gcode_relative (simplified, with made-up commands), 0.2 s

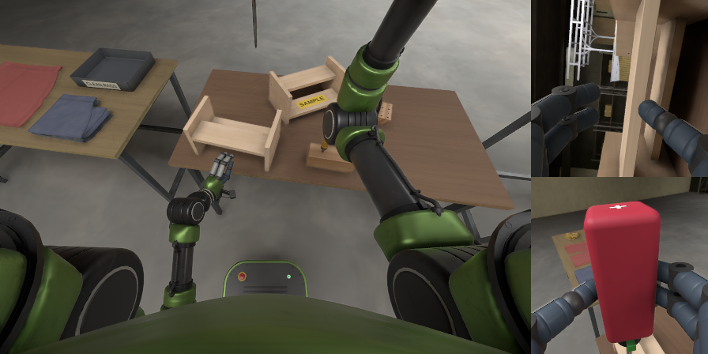R 491 18 662, 58 80 -15, 81 -59 2, 35, tips 0 -22 142, 12 29 147, -12 29 148. L 490 129 134, 92 -38 3, 3 -1 -100, 32, tips 0 25 146, 12 -24 147, -12 -24 147. Base. Head 0 60. Camera 104 0 700, 49 0 -87, 0 -100 0

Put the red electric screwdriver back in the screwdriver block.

T1 G91 G1 X-2.3 Y-0.7 Z0.8 A0.0 B0.0 C0.0 S19.5
T2 G91 G1 X-1.7 Y-0.5 Z0.9 A0.0 B0.0 C0.0 S32.4
M100 (base) -17.1 3.8 -5.0
